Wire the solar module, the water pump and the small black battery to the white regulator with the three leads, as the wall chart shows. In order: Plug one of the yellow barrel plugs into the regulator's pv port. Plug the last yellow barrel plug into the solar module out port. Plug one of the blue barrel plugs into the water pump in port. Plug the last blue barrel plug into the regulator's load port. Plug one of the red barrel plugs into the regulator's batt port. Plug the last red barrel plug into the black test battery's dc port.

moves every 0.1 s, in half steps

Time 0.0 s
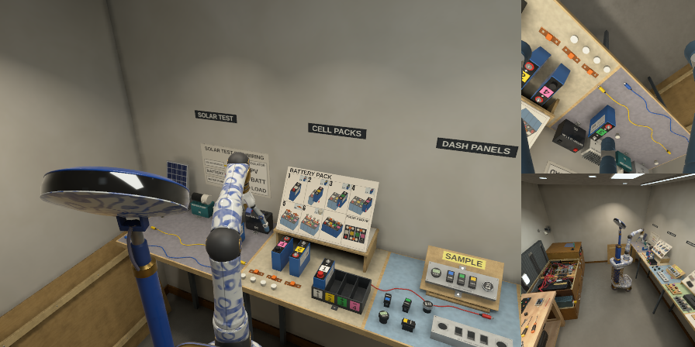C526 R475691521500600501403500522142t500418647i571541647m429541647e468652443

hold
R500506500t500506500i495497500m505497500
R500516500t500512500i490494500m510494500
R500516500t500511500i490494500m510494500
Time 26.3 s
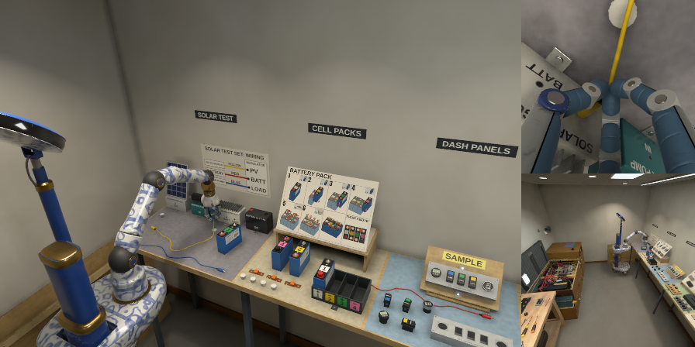C526 R422769661503600505403501523000t500492647i508506648m496506647e375680597

hold
R505500507
R506500508
R506498513
R508498514
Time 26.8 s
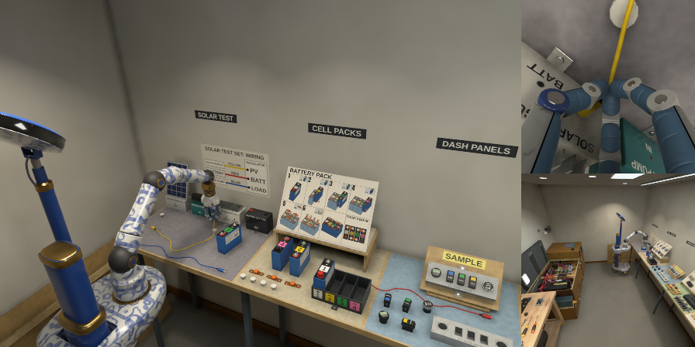C526 R422769662503600505403501523000t500492647i508506648m496506646e375681597

R508500514
hold
hold
R502500506
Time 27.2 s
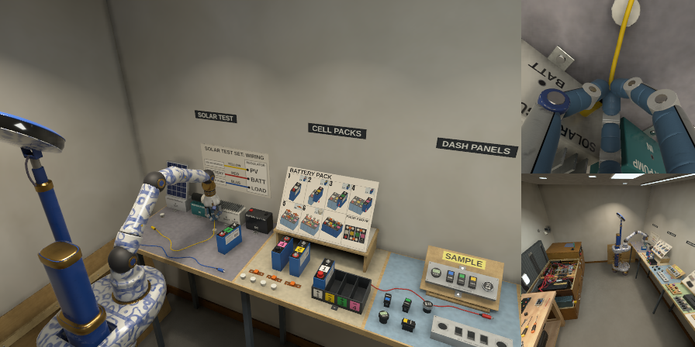C526 R423769662502600505403501523000t500492647i508506648m497506646e376681598

R500500503
R497500500
R496500498
R498500497
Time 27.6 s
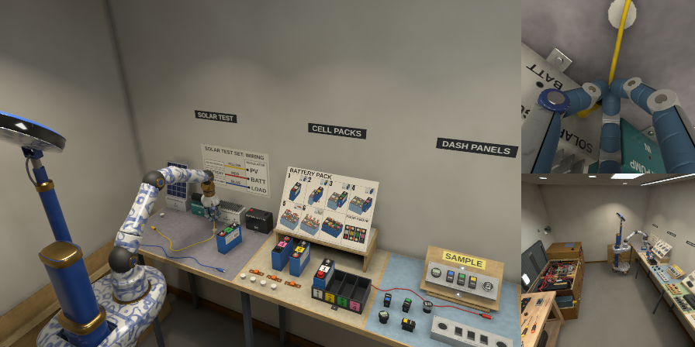C526 R422769661503600505403502523000t500492647i508506648m497506646e375679597

hold
hold
R497500500
hold
R499500498
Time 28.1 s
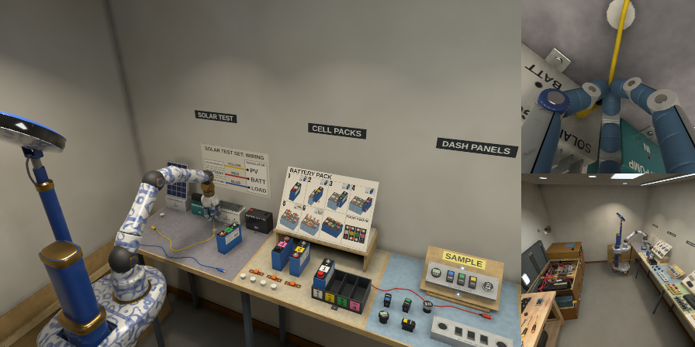C526 R422769661503600505403502523000t500492647i508506648m497506646e374679596

R499500498
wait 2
Rt500510495i488492492m507492494
Rt500503497i495496495m500496497
Rt500495499i502500498m493500500
Rt500493499i505502499m490502500
Rt500494500i505503500m489502501
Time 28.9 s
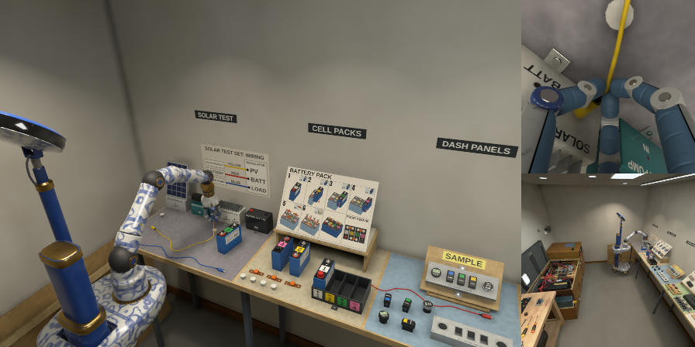C526 R421769661503600505403502523006t500488646i510506646m493506645e374679596

Rm491503501
Rt500499500i502501500m497501501
hold
Rm501500500
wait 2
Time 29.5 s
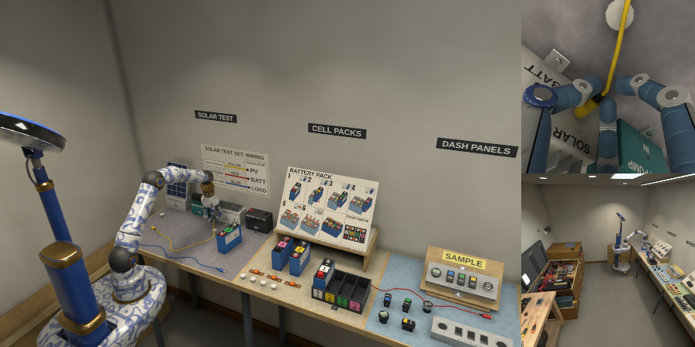C526 R422769661503600505403502523016t500485646i514508646m486508646e374679596

R489478491
R474456484
R447446476498500501500e458458471
R426452474
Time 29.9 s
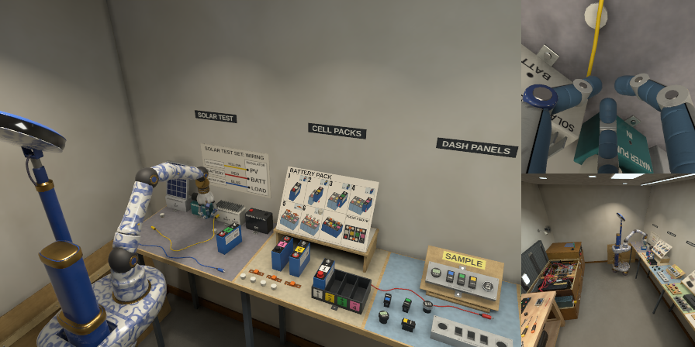C526 R414761657503600505403501523015t500485646i514508646m486508646e370673592

R407464475496498501500
R400476473
R395490476497500502500
R395498479497500502500
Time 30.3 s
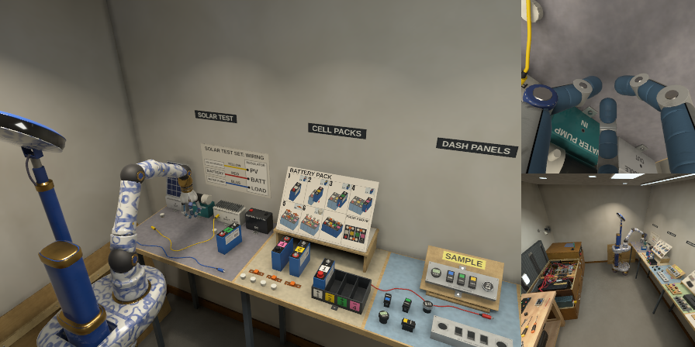C526 R393757652502600504403502522015t500485646i514508646m486508646e359665583

R396504480495500503500
R397510482495500503500
R399516485
R399524488497498502500
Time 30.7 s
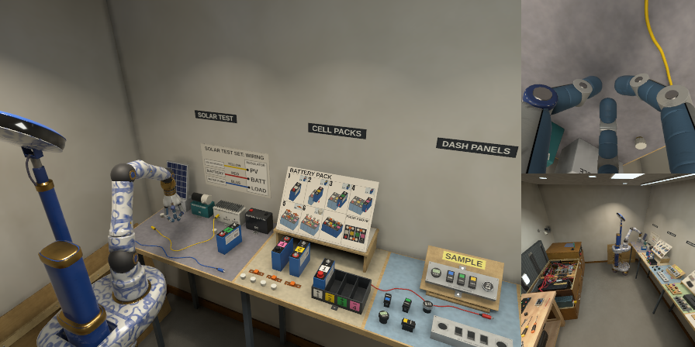C526 R372760648501600502403501522015t500485646i514508646m486508646e352661578

R403534490497498502500
R409542493
R432544497
R457540501
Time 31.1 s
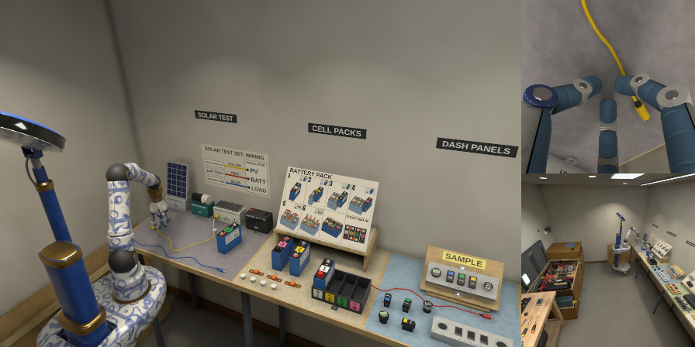C526 R355769647501600500402501522015t500485646i514508646m486508646e347661579

R478528503
R490514502
hold
hold
hold
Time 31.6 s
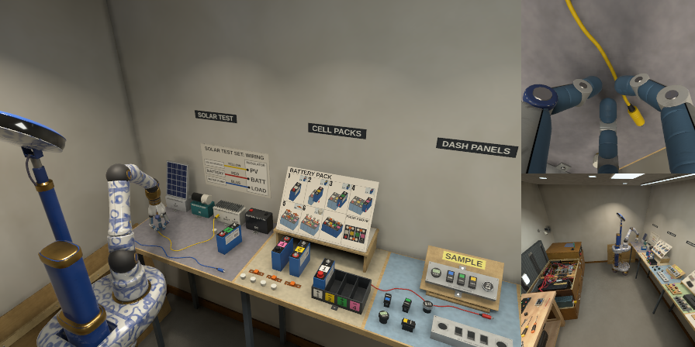C526 R353771648500600500402500522015t500485646i514508646m486508646e346663581

hold
R490502510
R479508519
R471514525
R470516526
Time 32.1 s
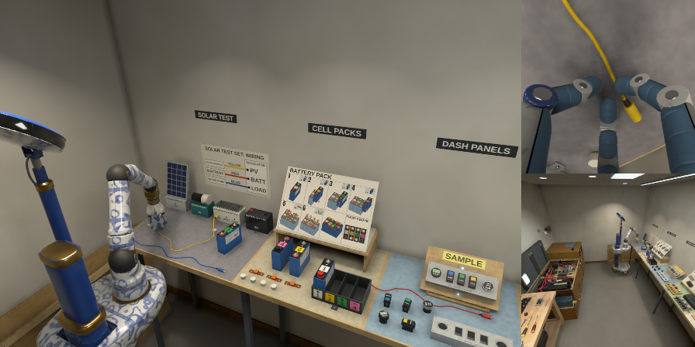C526 R350773651500600500402500522015t500485646i514508646m486508646e345664584

R475520523
R483524517e485516523
R491522509
R494518502
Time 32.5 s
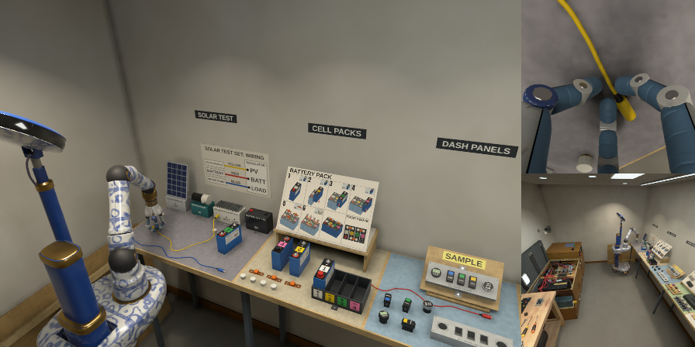C526 R345777655500600500402500522015t500485646i514508646m486508646e342667589

R500510500
hold
R500504500t500503499i496498498m504498498
Rt500507497i490494495m510494495
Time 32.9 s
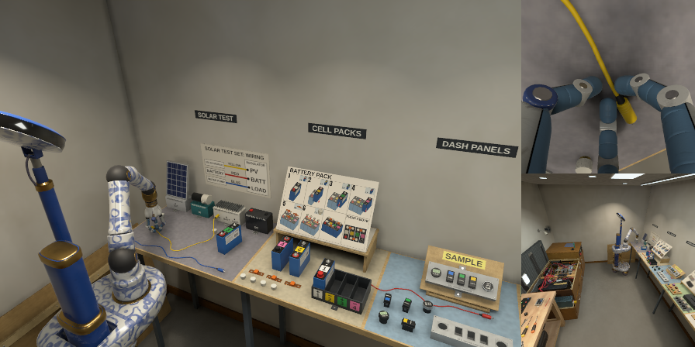C526 R345778655500600500402500522014t500485646i513508646m487508646e342668589

Rt500512494i485491491m515491491
Rt500508496i489494494m511494494
Rt500505498i494497497m506497497
R500496500
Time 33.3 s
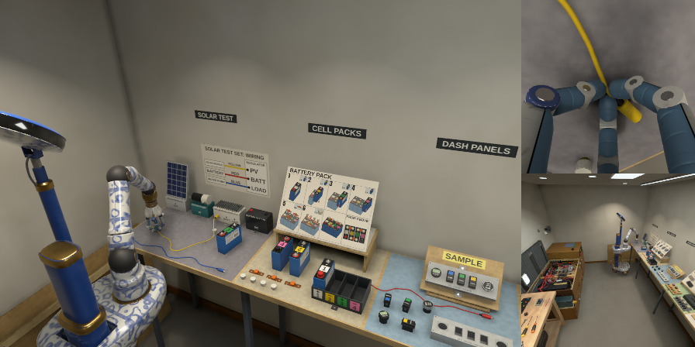C526 R345779655500600500402500522004t500489644i509505644m492505644e342668589

R500490500
R500480500
R502474499
R500468500
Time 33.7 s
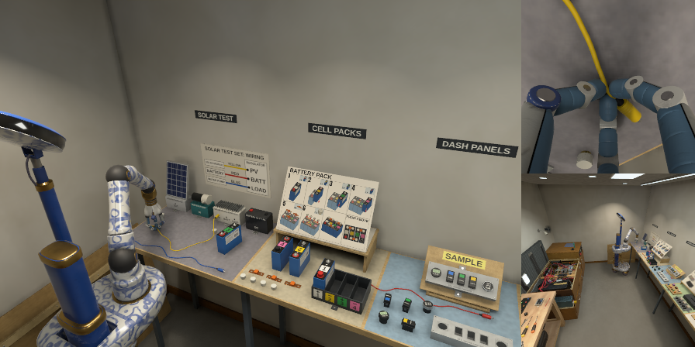C526 R345776655500600500402500522004t500489645i509505644m492505644e342667588

R500466500
R500474500
hold
R500498500
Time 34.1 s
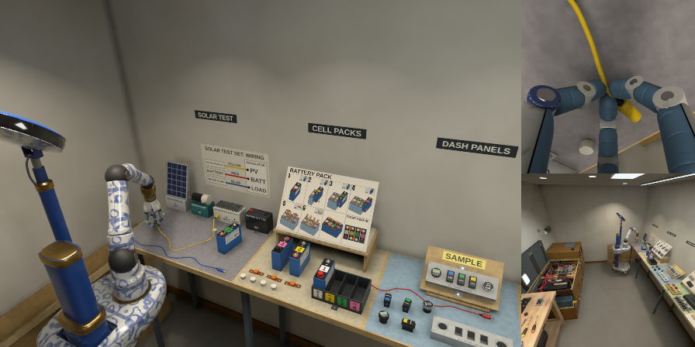C526 R345770655500600501402500522004t500489645i509505644m492505644e342665585

hold
hold
R500480503498510501500
R500460507498520501500
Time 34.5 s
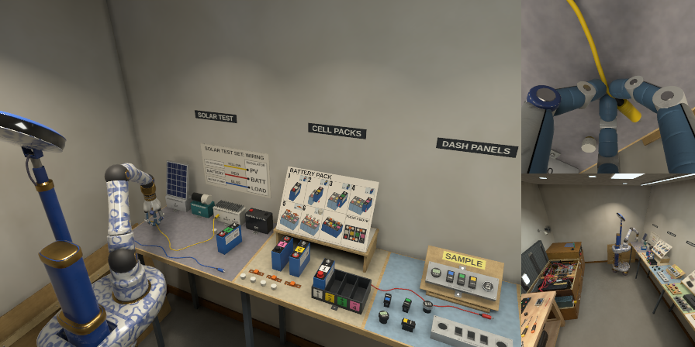C526 R345768655500600500403500526004t500489645i509505644m492505644e342665585

R500454514500528503500
R499460520500534503500
R500470524500540503500
R498476526500540503500
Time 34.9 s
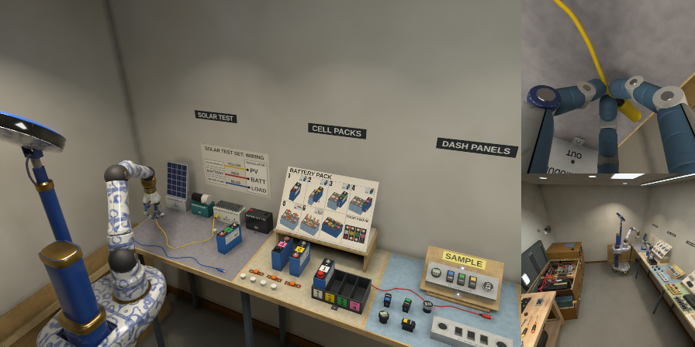C526 R345760659498600500413498549004t500489645i509505644m492505644e342665585

R500482527500540503500
R501486529501540502500
R501490529501540502500
R501494529500540503500
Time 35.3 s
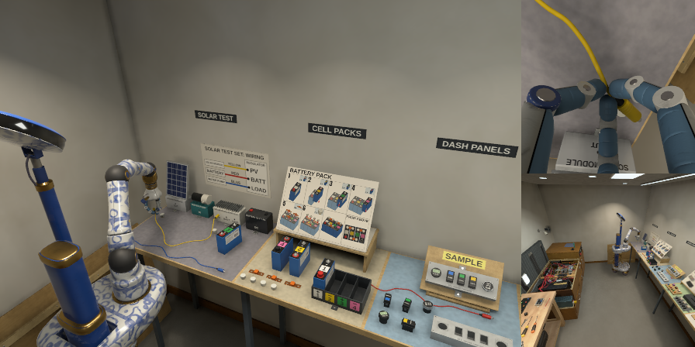C526 R345757665496600500431497572004t500489645i509505644m492505644e341667588

R502496530500538503500
R502498530501538502500
R501500529503540500500
R501504529501540502500
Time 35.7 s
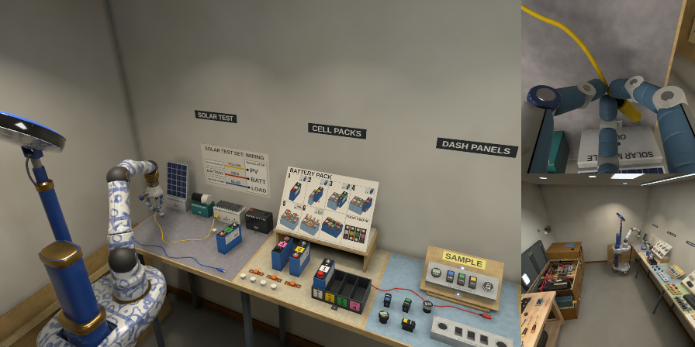C526 R345757671495600502454496589004t500489645i509505644m492505644e340670592

R504506529502540503500
R504508529502540503500e488518518
R504508529504540502500
R502510530503538500500
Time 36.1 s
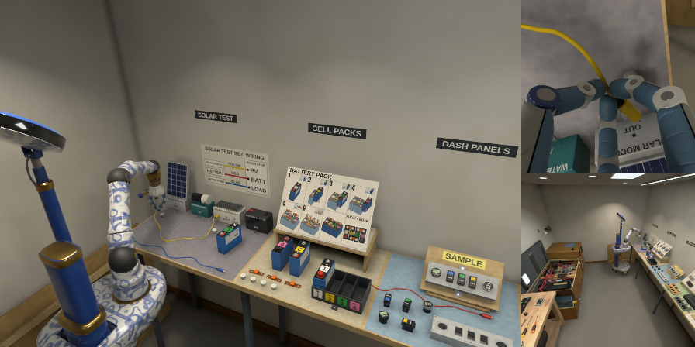C526 R346759678495600505481494598004t500489645i509505644m492505644e338674597

R505512531503538500500
R507518531501538502500
R508524536503538500500
R510528539503536500500
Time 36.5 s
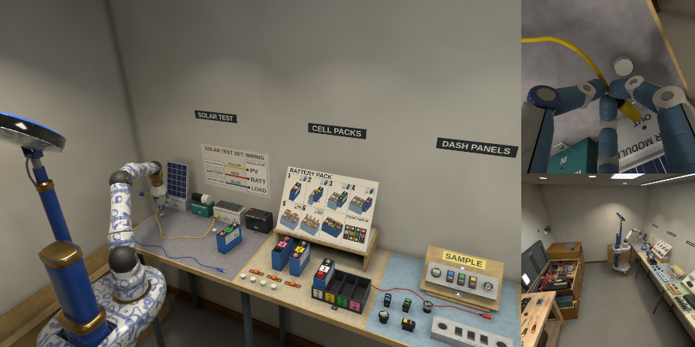C526 R347763685496600507509493599004t500489645i509505644m492505644e337680602

R511532536503522500500
R513534532
R509524523
R505512511
